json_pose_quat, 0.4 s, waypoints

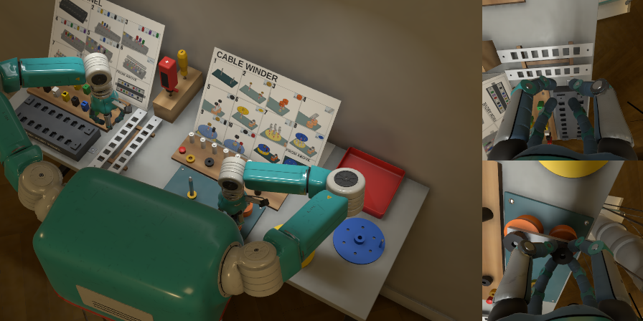R 304 -107 79, 0 0 -100, -80 60 0, 24, tips 0 -18 123, 19 0 122, 0 19 123, -19 0 123. L 410 326 185, -1 0 -100, -84 -54 1, 28, tips 0 21 123, 21 0 123, 0 -21 123, -21 0 123. Base. Camera -544 -460 1675, 53 21 -82, 37 -93 1
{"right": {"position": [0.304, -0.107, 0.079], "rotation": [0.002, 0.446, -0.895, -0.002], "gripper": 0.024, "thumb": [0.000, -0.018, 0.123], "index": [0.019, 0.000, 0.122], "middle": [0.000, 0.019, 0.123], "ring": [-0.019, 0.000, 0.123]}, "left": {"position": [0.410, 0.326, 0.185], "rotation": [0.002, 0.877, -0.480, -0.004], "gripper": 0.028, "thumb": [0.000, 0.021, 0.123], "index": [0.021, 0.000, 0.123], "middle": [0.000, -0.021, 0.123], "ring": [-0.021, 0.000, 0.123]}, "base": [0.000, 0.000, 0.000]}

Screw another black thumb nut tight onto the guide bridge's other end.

{"right": {"position": [0.304, -0.106, 0.080], "rotation": [0.004, -0.010, -1.000, 0.000], "gripper": 0.009, "thumb": [0.000, -0.012, 0.120], "index": [0.012, 0.000, 0.119], "middle": [0.000, 0.010, 0.119], "ring": [-0.011, 0.000, 0.120]}, "left": {"position": [0.409, 0.326, 0.185], "thumb": [0.000, 0.020, 0.123]}}
